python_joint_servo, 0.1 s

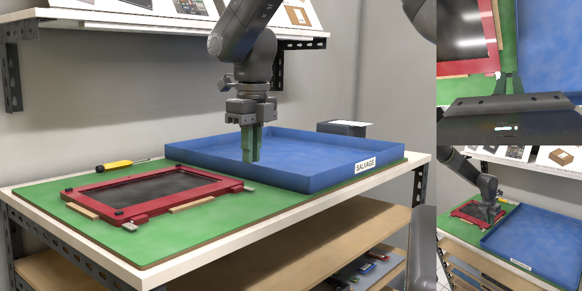R joints 25 45 90 0 45 -5, 478 -266 871, 1 0 -100, -35 -94 0, 13. Torso joints 462. Base. Camera 179 532 1064, 42 -89 -20, -91 -42 0
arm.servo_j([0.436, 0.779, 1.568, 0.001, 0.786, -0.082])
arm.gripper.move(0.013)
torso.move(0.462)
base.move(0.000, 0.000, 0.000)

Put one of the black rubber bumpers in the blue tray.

arm.servo_j([0.529, 0.776, 1.571, -0.004, 0.790, -0.171])
arm.gripper.move(0.000)
